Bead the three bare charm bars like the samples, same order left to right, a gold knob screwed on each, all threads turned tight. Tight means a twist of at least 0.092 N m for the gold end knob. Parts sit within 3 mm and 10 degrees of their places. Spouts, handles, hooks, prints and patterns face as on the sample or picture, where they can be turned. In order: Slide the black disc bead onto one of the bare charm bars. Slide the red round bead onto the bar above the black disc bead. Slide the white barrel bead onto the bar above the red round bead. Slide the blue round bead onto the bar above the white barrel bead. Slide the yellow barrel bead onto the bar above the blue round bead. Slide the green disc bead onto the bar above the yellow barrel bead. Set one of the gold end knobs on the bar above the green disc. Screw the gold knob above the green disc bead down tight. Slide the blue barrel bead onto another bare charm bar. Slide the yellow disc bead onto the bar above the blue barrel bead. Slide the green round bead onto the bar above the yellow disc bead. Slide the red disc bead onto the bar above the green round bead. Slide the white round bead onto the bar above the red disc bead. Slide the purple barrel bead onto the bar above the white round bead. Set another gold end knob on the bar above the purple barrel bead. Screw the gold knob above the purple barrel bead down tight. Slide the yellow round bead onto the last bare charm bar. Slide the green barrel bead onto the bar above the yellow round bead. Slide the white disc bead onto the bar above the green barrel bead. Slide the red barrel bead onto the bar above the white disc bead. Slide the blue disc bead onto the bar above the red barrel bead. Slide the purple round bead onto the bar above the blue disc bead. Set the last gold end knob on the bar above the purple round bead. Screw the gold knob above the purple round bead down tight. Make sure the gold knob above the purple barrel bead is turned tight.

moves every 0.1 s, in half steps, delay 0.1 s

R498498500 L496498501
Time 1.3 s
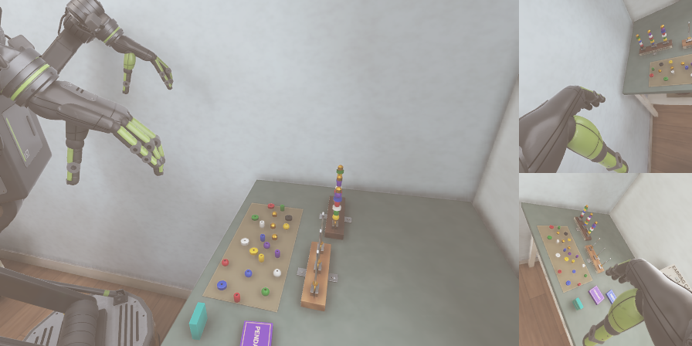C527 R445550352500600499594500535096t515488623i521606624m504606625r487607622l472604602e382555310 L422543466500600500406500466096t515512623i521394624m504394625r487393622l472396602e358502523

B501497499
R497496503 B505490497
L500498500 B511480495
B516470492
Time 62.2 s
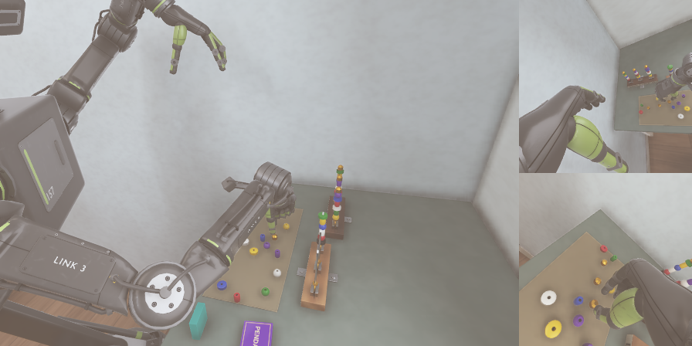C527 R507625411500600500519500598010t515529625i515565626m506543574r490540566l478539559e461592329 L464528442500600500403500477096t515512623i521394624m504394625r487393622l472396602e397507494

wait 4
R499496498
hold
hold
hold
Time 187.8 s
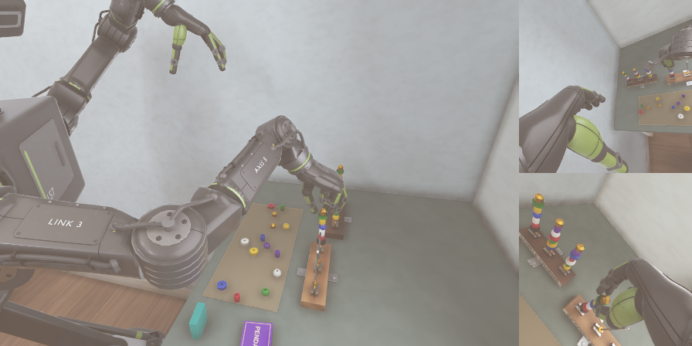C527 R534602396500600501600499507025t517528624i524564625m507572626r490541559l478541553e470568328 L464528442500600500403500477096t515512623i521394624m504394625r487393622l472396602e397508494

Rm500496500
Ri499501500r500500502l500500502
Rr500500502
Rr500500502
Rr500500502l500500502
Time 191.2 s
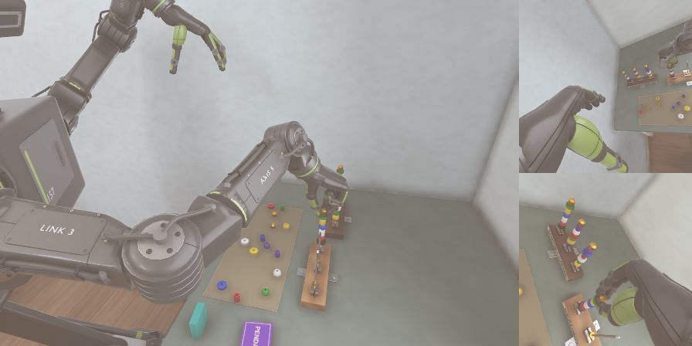C527 R534602394500600500594500534007t512536624i524556625m507560625r490541557l478541552e469567323 L464528442500600500403500477096t515512623i521394624m504394625r487393622l472396602e397508494

R499496498500502500500t507518493i498493497m499489495
Rt507521492i498492497m499488495r499501499l500501499
Rt508523491i497491496m499487494r499501499
R499496498500504500500
R499496498500516500500
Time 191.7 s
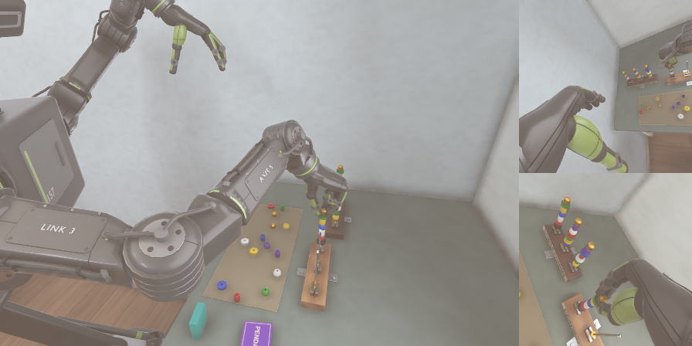C527 R534602394500600500595500533007t513537624i524556625m507560625r490543556l478542551e469567324 L464528442500600500403500477096t515512623i521394624m504394625r487393622l472396602e397508494

R499496498500528500500m498487494
R499496496500522500500
Rt509523490
hold
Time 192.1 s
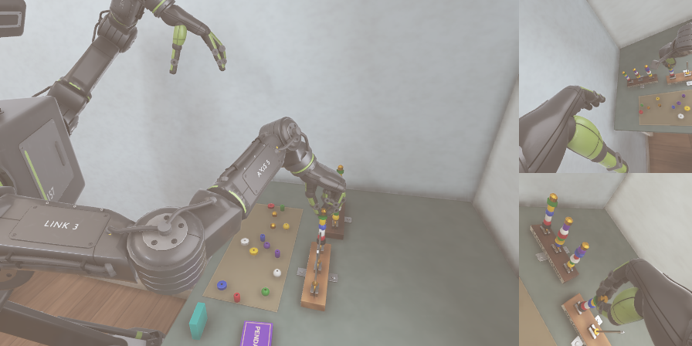C527 R534602395499600499598501520006t513537624i523556625m506560625r490543556l478542551e469567326 L464528442500600500403500477096t515512623i521394624m504394625r487393622l472396602e397508494

hold
R500498496500516500500
R500498494500526500500
R500496494500520500500t503521491
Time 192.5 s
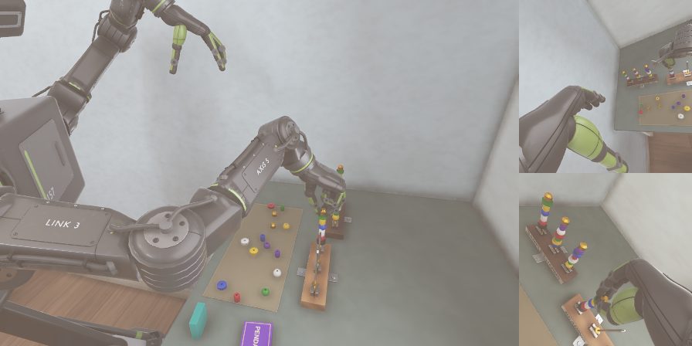C527 R534602395500600500599500511003t521540623i523555624m505560625r490543556l478542551e470567328 L464528442500600500403500477096t515512623i521394624m504394625r487393622l472396602e397508494

Rt498518493m500485493
R498496490t494514495i499492497
Rt495516493m500488495
hold
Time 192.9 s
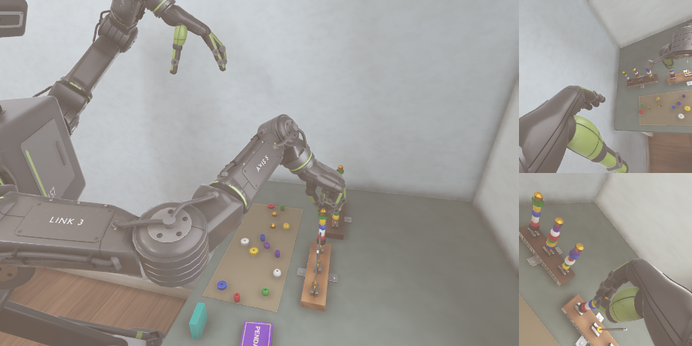C527 R535601395500600500600500508000t523543622i523554624m506560625r490543556l478542551e470567328 L464528442500600500403500477096t515512623i521394624m504394625r487393622l472396602e397508494

R497498497500500500500
Ri498492497m499486494
hold
hold
R497498499500500500500
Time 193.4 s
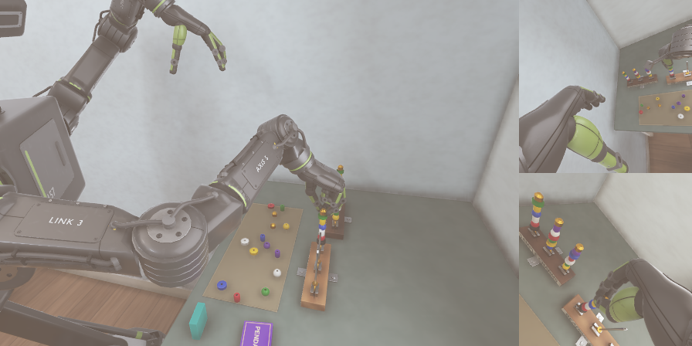C527 R535601395500600500600500508000t523543622i523554624m506560626r490543556l478542551e470567329 L464528442500600500403500477096t515512623i521394624m504394625r487393622l472396602e397508494

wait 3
Ri499493497
hold
Rt496516492i498493497
Rt496514492i498496498
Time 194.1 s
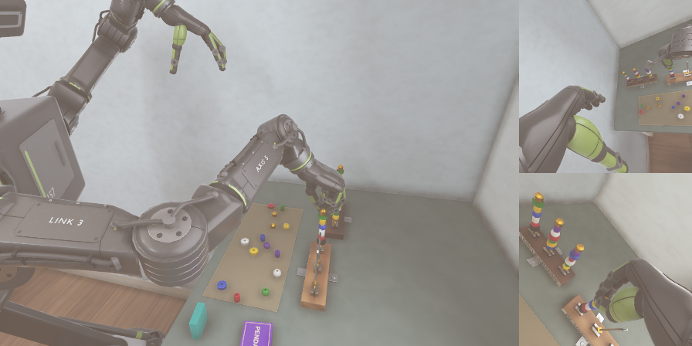C527 R535602395500600500600500508000t522544622i523553624m505560626r490543556l478542551e470567329 L464528442500600500403500477096t515512623i521394624m504394625r487393622l472396602e397508494

hold
Rt495511493i499496498m500488494r500500501
Rt494499498i501503500m500496497r500499502l501499503
Rt493485502i502512502m501505499r500498506l501497505
Rt492480503i501515502m501508500r501497507l501498507
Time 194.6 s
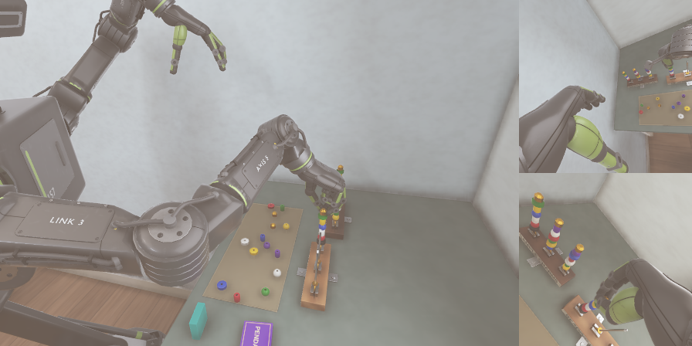C527 R535602395500600500600500508000t522543620i523556624m505560625r490542557l478541553e470567329 L464528442499600500403500477096t515512623i521394624m504394625r487393622l472396602e397508494

R497496497t492481503m501508500r500499507
Rt497490501i500504500l500500504
Rt500498501m500501500r500500502
Rt501502501r500500501
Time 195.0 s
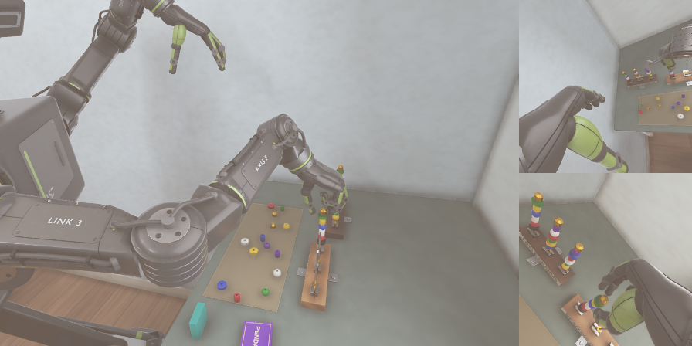C527 R534601395500600500600500508031t514523623i524569626m506568625r490540565l478539559e470567329 L463528442500600500403500477096t515512623i521394624m504394625r487393622l472396602e397508494

Ri500499500
hold
Rt500501500
hold
Rt500501500i500499500
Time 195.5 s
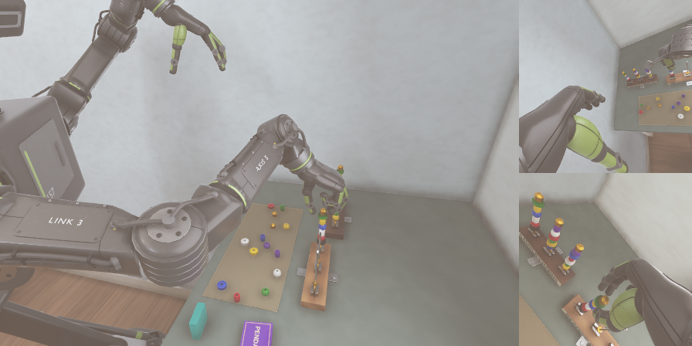C527 R535601395500600500600500508028t515525624i524568626m506567625r490540566l478539560e470567329 L464528442500600500403500477096t515512623i521394624m504394625r487393622l472396602e397508494

R499498496500496500500t500502500i500497500m500499500
R499498492500490500500t501510498i499494499m500496499r500500499l501500498
R498498490500478500500t500503499i500497499m500499499r500501500l501500500
R497498493498458501500t501510497i499494498m500495498r500501498l500500498
R497498497500444500500t499497501i500502500m500500501r500500501l500500501
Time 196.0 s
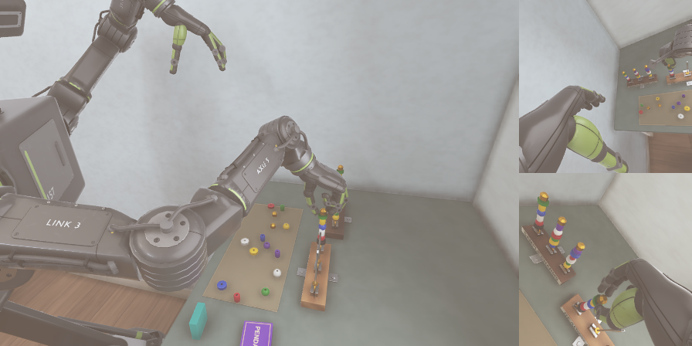C527 R535601394500600500598500521018t515531623i523563625m506565624r490540565l479539559e469568325 L464528442500600500403500477096t515512623i521394624m504394625r487393622l472396602e397508494

R497498499501440502500
R499498498501450502500
R499498498502474499500t500498501
hold
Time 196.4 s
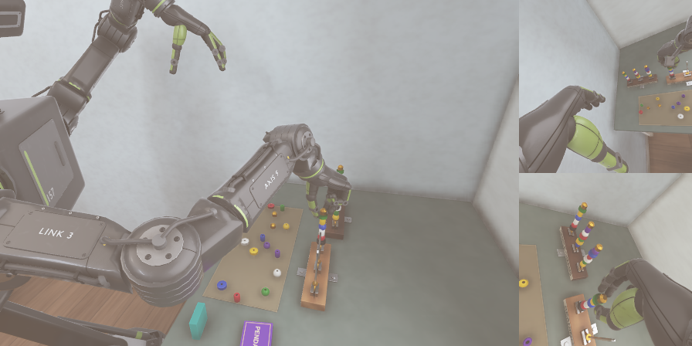C527 R535601394499600500583501556021t515529624i523565625m506565625r490540566l479539560e469569322 L464528442500600500403500477096t515512623i521394624m504394625r487393622l472396602e397508494

hold
hold
Rt500506500i500497500m500495500
R496498501
Rt500506500i500496501m500495500
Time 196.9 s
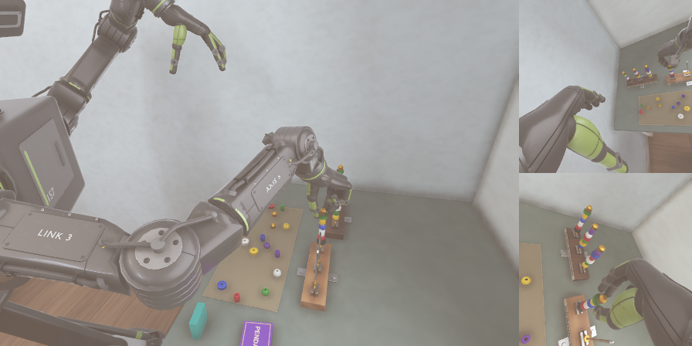C527 R535601394499600500582500557017t515531625i523564625m506562625r490540566l479539560e469569321 L464528442500600500403500477096t515512623i521394624m504394625r487393622l472396602e397508494

Rt500505500i500496501m500495500
R497496499t500505500i500495500m500500499
Rt500500499i500493499m500500499
Rt500503499i500498499m500498499
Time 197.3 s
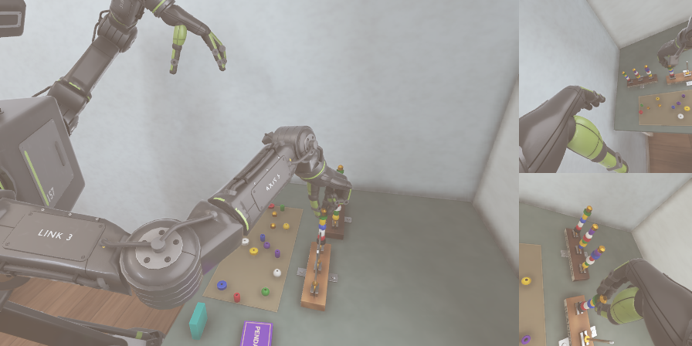C527 R534601394499600500582501557010t515535625i523559626m506561626r490540566l479539560e469569322 L464528442500600500403500477096t515512623i521394624m504394625r487393622l472396602e397508494

Rt501512496i499495498m500493498r500500499l500500499
Rt502519494i498492497m499490497r500500497l501500497
Rt502519493m499490496
Ri499492497r500500497l501500497
R499498498500504500500r500500497l501500497
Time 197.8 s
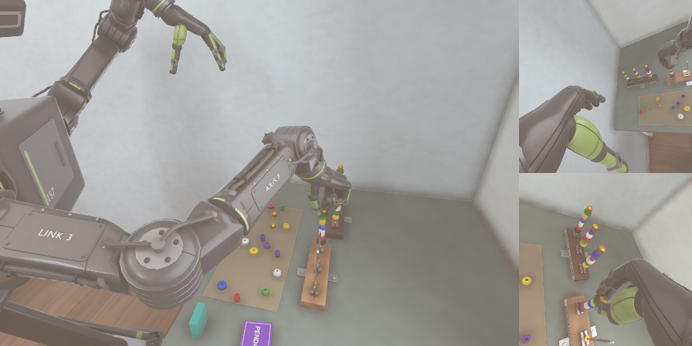C527 R534601394499600500582500557007t515537624i523558625m506560626r490540563l479539557e469569321 L464528442500600500403500477096t515512623i521394624m504394625r487393622l472396602e397508494

R499498498500522500500r500500497
R497498499500544500500r500500497l500500498
R500496500500554500500r500500497l500500498
R500496500500552500500e503490525
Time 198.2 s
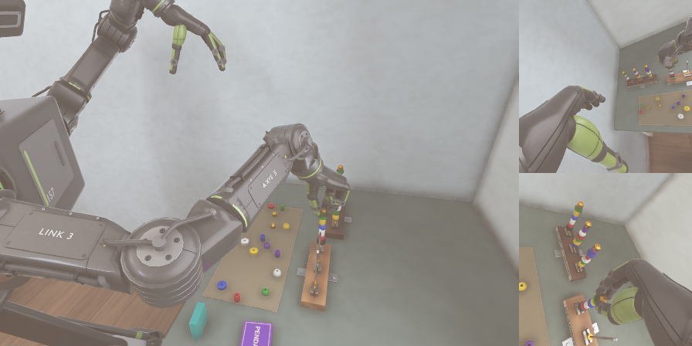C527 R534601394499600500593501537007t514537624i524557625m506560625r490540560l479539554e469568324 L464528442500600500403500477096t515512623i521394624m504394625r487393622l472396602e397508494

R499496498499534498500t505518494m500490496r500501498l500501498
Rt506521492i498492497m500489495
Rt507522492m500488495
Rt507524490i497491497m499487494r499501499l500501499
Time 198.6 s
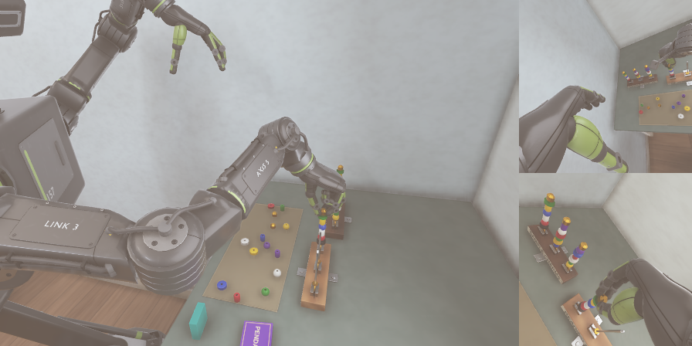C527 R534601394500600500598500518006t513537624i524556625m506560626r491541557l479540552e469567326 L464528442500600500403500477096t515512623i521394624m504394625r487393622l472396602e397508494

R499496496500502500500t507525490m499486494
R499498496500516500500i497490496r500501499l500501499
R500498496500528500500r500501499
R500498496500522500500
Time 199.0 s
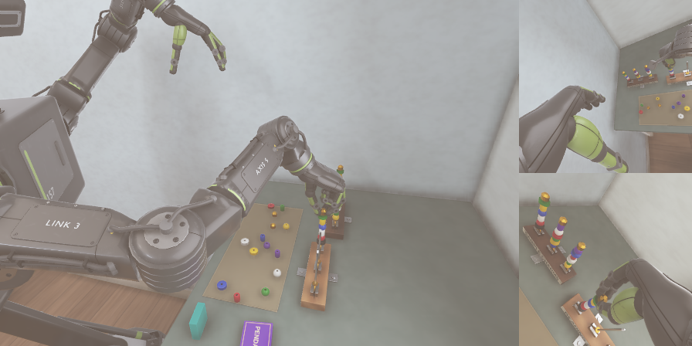C527 R534601395500600500600500508006t513537624i524556625m506560626r490542556l478541551e470567328 L464528442500600500403500477096t515512623i521394624m504394625r487393622l472396602e397508494

hold
hold
R500498494500514500500
R500498494500526500500t509525490m499486493r500501500
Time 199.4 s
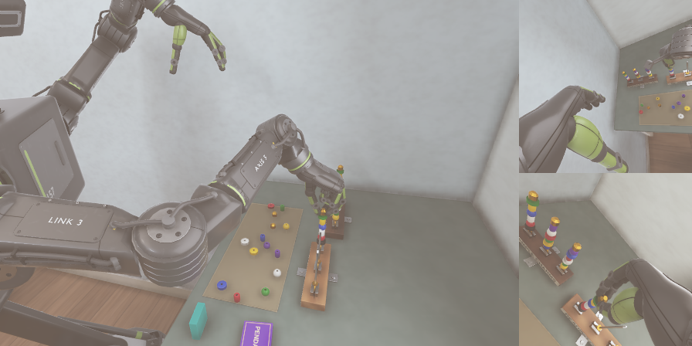C527 R534601395500600500600500500006t512537624i524556625m506560626r490542556l478542551e470567330 L464528442500600500403500477096t515512623i521394624m504394625r487393622l472396602e397508494

R500498494498520501500
hold
hold
R500496494
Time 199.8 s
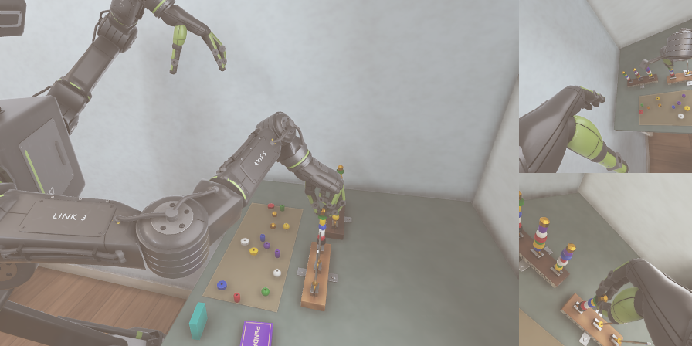C527 R534601395500600499600500492005t513538624i524557625m504559625r490543556l478542551e470567332 L464528442500600500403500477096t515512623i521394624m504394625r487393622l472396602e397508494

hold
R500496494500508500500
R500496494500514500500
R500496494500512500500
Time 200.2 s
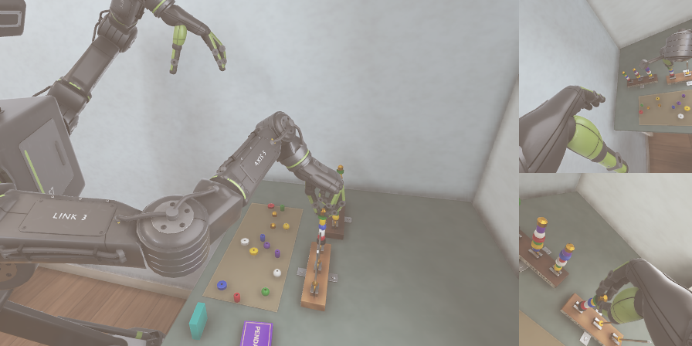C527 R534601395500600499599500487005t513538624i524557625m504559625r490543556l478542551e470567333 L464528442500600500403500477096t515512623i521394624m504394625r487393622l472396602e397508494

Rt509524490i497488495
R500496494
hold
hold
R500496494500508500500
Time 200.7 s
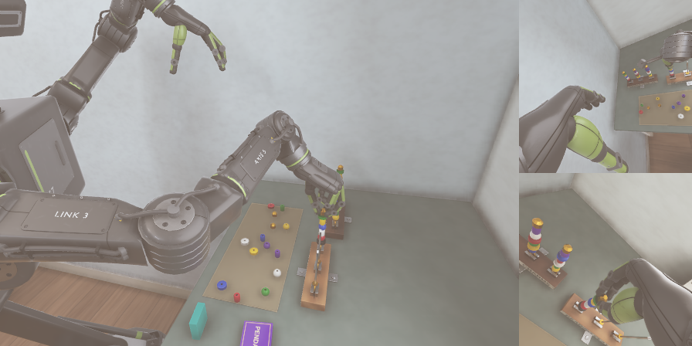C527 R534601395499600499599500485005t513538624i524557625m504559625r490543556l478542551e470567334 L464528442500600500403500477096t515512623i521394624m504394625r487393622l472396602e397508494

R500496494500514500500
R500496494500512500500
hold
hold
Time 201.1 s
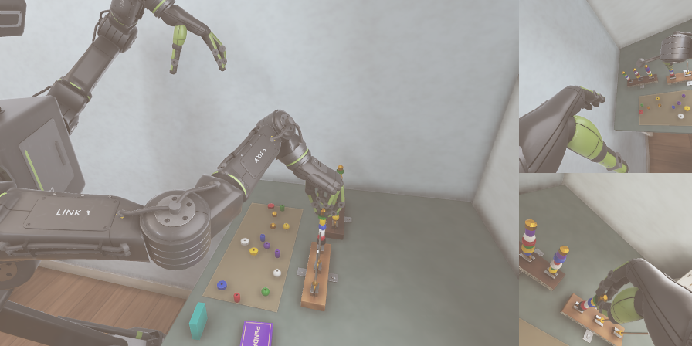C527 R534601395499600499598500478005t513538624i524557625m504559625r490543556l478542551e470566336 L464528442500600500403500477096t515512623i521394624m504394625r487393622l472396602e397508494

R499498496
hold
Rt510524490
hold
R499498498
hold
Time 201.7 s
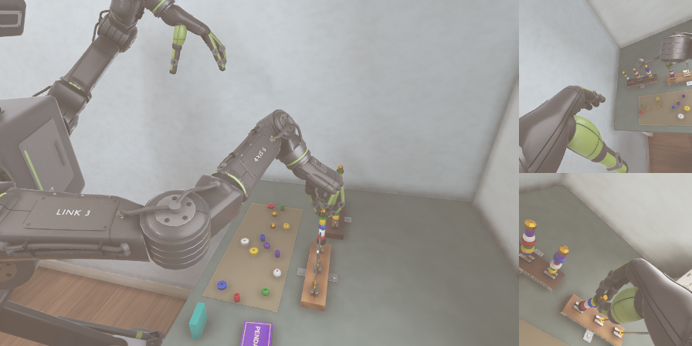C527 R534602395499600499597500478004t518539624i524556625m504559625r490543556l478542551e470566336 L464528442500600500403500477096t515512623i521394624m504394625r487393622l472396602e397508494

Rt504523490i497488495m501486493
Rt493516493i498491497m501488495
R492496497t492511494i498492497
hold
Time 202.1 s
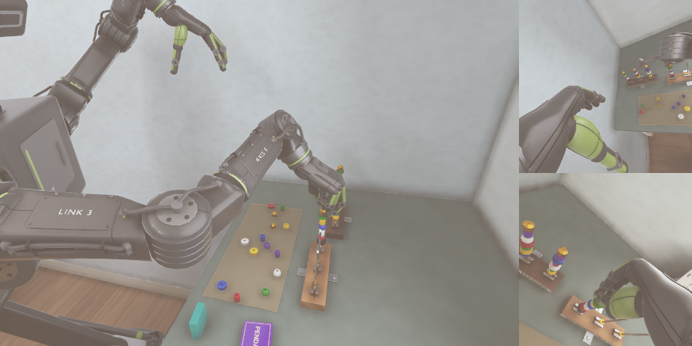C527 R535602395500600499597500477000t527552619i523556625m505556625r490543556l478542551e470566336 L464528442499600500403499477096t515512623i521394624m504394625r487393622l472396602e397508494

Rt492506495i498492497
Rt495505495i498493497
R492496497500496500500t494501497i499495498m500493496r500500501l500500501
R492496495501492502500t493489501i500502500m501500498r500499504
R492496495501486502500t491477505i501510502m501507500r500498508l501498505
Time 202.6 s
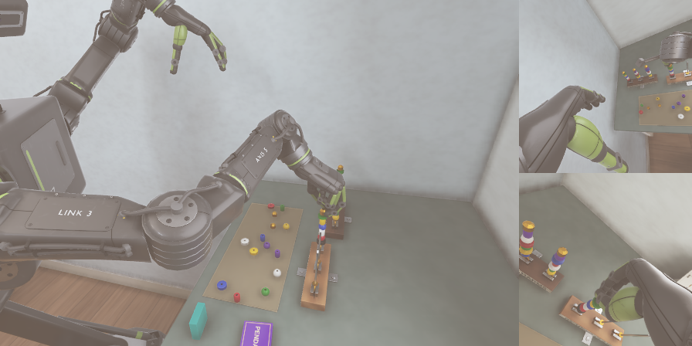C527 R535601394500600499598500480000t527551616i522558625m505556624r490542558l478542552e470566335 L464528442500600500403500477096t515512623i521394624m504394625r487393622l472396602e397508494

R492498497501480502500t491473506i501511502m501509501l501498507
R494500496500464500500t489475506m501508501
R499500496500442500500t492489503i501502500r500500502l500499504
R499500498501428502500t496499501m500501500r500500502l500500502
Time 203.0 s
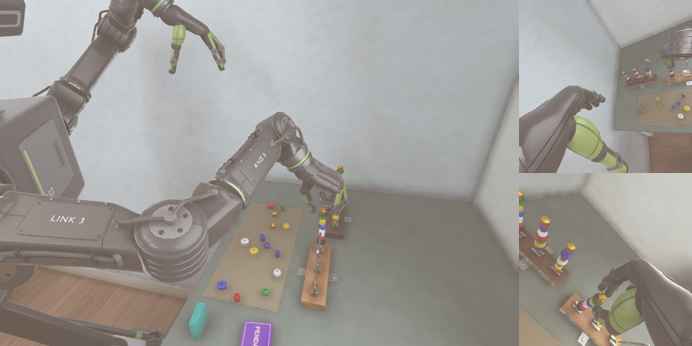C527 R534601394500600499600500507029t516523623i523568627m507566625r490541565l479539559e469568328 L463528442500600500403500477096t515512623i521394624m504394625r487393622l472396602e397508494

R498500501501424502500t499503501i500498499l500500501
R498498501500424500500t501504500i500499499
R497498499500424500500i500499499
R497498499502444499500t501502500
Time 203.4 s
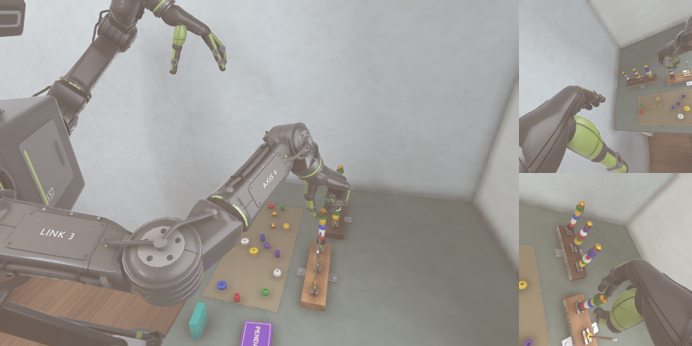C527 R534601394499600499580501560025t515526624i523566626m506566625r490541566l479539560e469569322 L464528442500600500403500477096t515512623i521394624m504394625r487393622l472396602e397508494

R497498499502474499500
R497498499
Rt500501501i500499500
Rt500499501i500498500m500499500
R499496498t500503500i500494499m500496500
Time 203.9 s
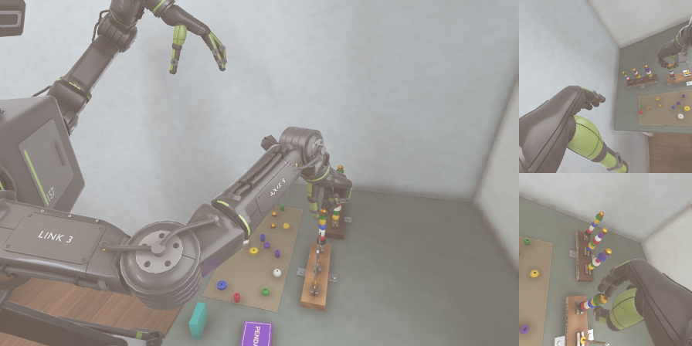C527 R534601394500600500573501569023t515527624i523565626m506565625r490541566l479539560e469570322 L464528442500600500403500477096t515512623i521394624m504394625r487393622l472396602e397508494

Rt500505500i500494500m500496500
R500498500i500495500m500495500
R500498500t500504500i500495500m500495500
Rt500504500i500494500m500495500
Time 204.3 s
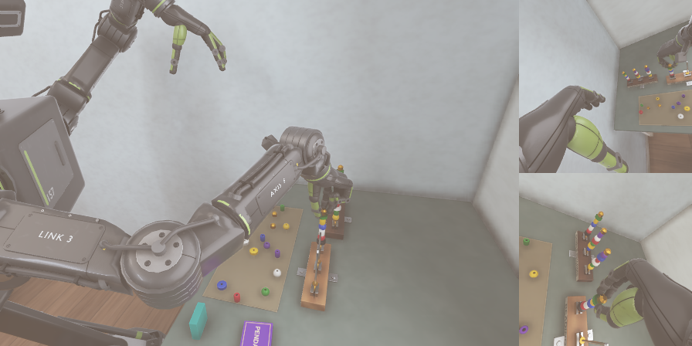C527 R535601394500600500573501569012t515532624i524559626m506560625r490541566l479539560e469569322 L464528442500600500403500477096t515512623i521394624m504394625r487393622l472396602e397508494

Rt500504500i500499500m500498500
Rt500501499i500498499
Rt501510496i499494497m500495497r500500499l500500499
Rt502518493i498489496m499490495r500500497l501500497
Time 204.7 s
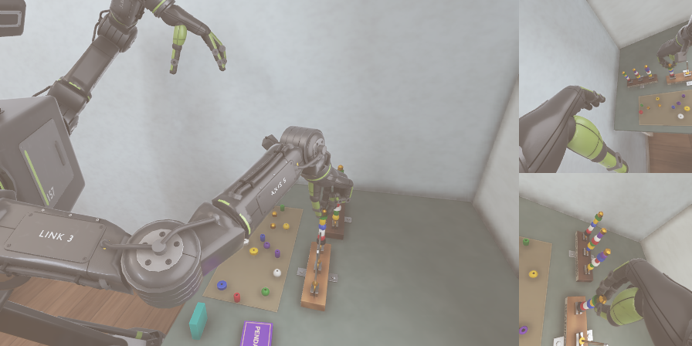C527 R535601394500600500573501569009t515534624i524558626m506559625r490541566l479539559e469569322 L464528442500600500403500477096t515512623i521394624m504394625r487393622l472396602e397508494

Rt502523491i497487495m499488494
Rr500500497l501501497
Rr500500497l501500498
R497496499501514502500l500500498e503490501
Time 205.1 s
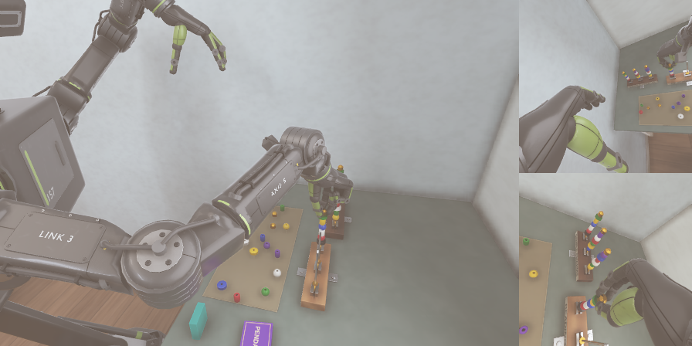C527 R535602394500600500573501569006t515536624i524557625m506557625r490541562l479540556e469569322 L464528442500600500403500477096t515512623i521394624m504394625r487393622l472396602e397508494

R497496499500536500500r500500497l500500498
R497496499500552500500
R499496498500556500500r500501497l500501498
R499496496499542498500
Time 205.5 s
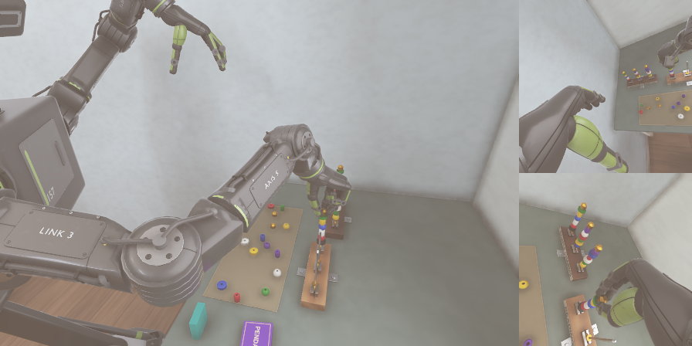C527 R535602394499600500591501541006t512536623i524555625m506558625r490541559l479540553e469568323 L464528442500600500403500477096t515512623i521394624m504394625r487393622l472396602e397508494

Rt506521492r499501498l500501498
R499496496500504500500
Rt508521492r500501498l500501499
hold
R500496496500508500500
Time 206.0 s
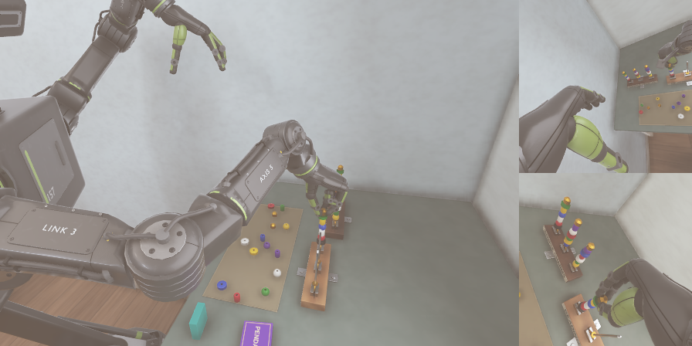C527 R535602394499600500594501533006t512536623i524555625m506558625r490542556l478541551e469568324 L464528442500600500403500477096t515512623i521394624m504394625r487393622l472396602e397508494

R500496496500522500500
R500496496500522500500t509521492r499501500
R500496496500512500500
hold
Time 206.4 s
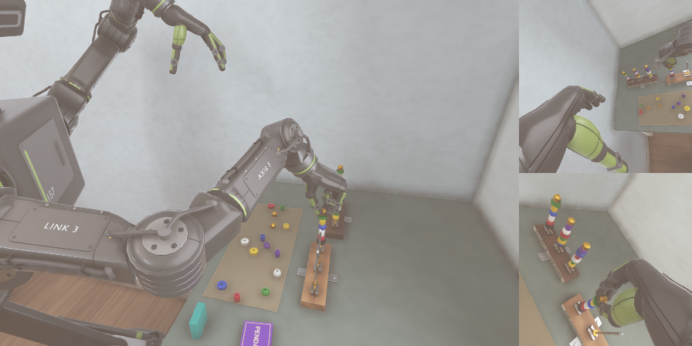C527 R535602394499600500598501522006t512536623i524555625m506558625r490543556l478542551e469568326 L464528442500600500403500477096t515512623i521394624m504394625r487393622l472396602e397508494

hold
R500496496500514500500t511521492
R499496496500524500500
R499496496500518500500
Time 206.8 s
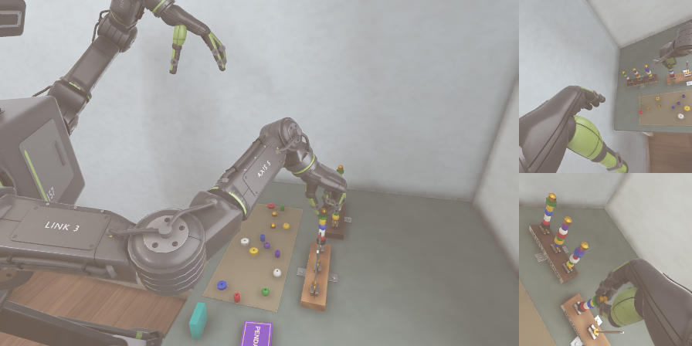C527 R535602394499600500599501515006t512536623i524555625m506558625r490543556l478542551e469568327 L464528442500600500403500477096t515512623i521394624m504394625r487393622l472396602e397508494

hold
R500496496
hold
hold
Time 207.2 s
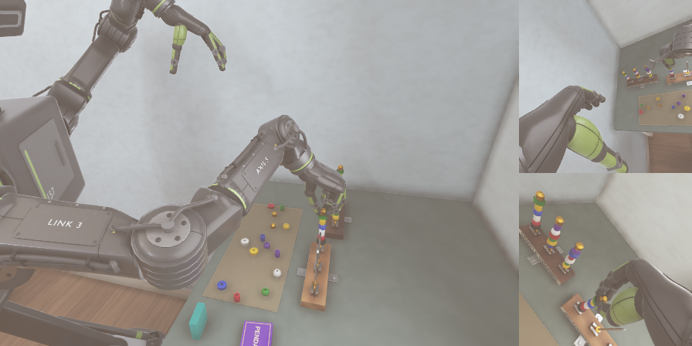C527 R535601394499600500600501510005t519537624i524555625m506558625r490543556l478542551e469568328 L464528442500600500403500477096t515512623i521394624m504394625r487393622l472396602e397508494

R499498496t499518492i497489495m500488494
Rt494515493i498491496m500490495
hold
hold
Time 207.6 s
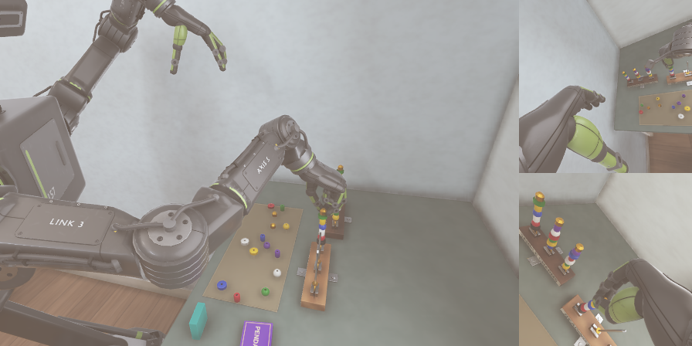C527 R535602395500600500600500510000t525543621i523554624m506557625r490543556l478542551e470568328 L464528442500600500403500477096t515512623i521394624m504394625r487393622l472396602e397508494

R495496493500496500500t495513494
R497496493501492502500t494509497i499495498m500493497r500499501l500500501
R497496493501486502500t492497501i500503500m500500499r500499502l501498503
R497496493500474500500t491487503i501510501m500507501r501497506l501498506
R497498493500444500500t490485503i501511501m500508501r500498508l500499504
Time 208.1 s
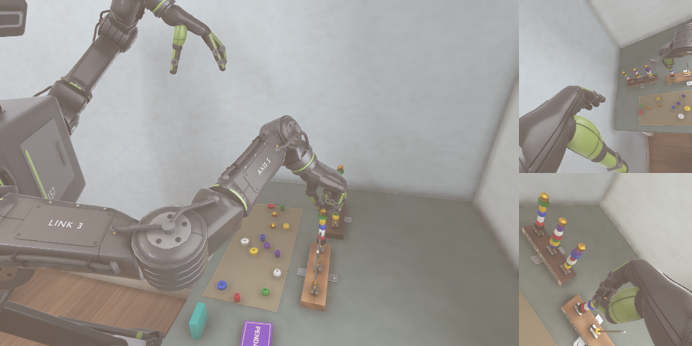C527 R535601395499600500598501518001t525542622i524556624m506559625r490542558l478540553e469568326 L464528442500600500403500477096t515512623i521394624m504394625r487393622l472396602e397508494

R497500493501420502500t489486502i500509501m500507501r500499506l500499503
R499500496503442501500t495494500i499503500m500503500l500500502
R500498500502478499500t499499500r500500502
Rm500499500l501500502
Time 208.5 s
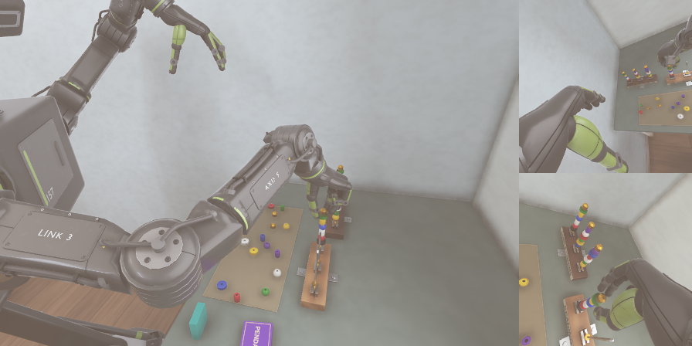C527 R535601393499600500583501556024t513527624i524566625m506566626r490540565l478539558e469569322 L464528441500600500403500477096t515512623i521394624m504394625r487393622l472396602e397508494

Rt501502500
Rt501501500
hold
Rt501505500i500496500m500494500
